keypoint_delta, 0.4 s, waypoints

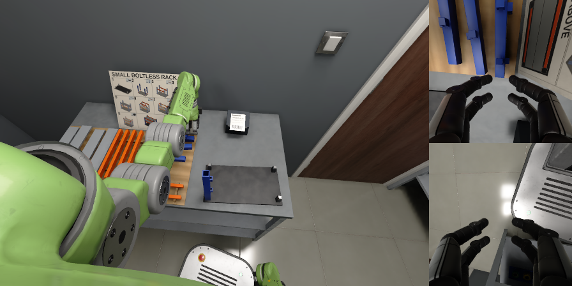R 250 1105 -30, 19 98 -8, -98 19 2, 40, tips 18 -28 147, 18 28 147, -18 28 147, -18 -28 147. L -106 716 583, -1 99 -13, 7 13 99, 27, tips 18 22 146, 18 -22 146, -18 -22 146, -18 22 146. Base. Head 20 55. Camera 1622, 0 82 57, 100 0 0

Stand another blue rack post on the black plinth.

R500500500505499500496501500t500500501i500500500m500500500r500500500 L502559490501500506501500497t500500500i500500500m500500500r500500500 B500500500
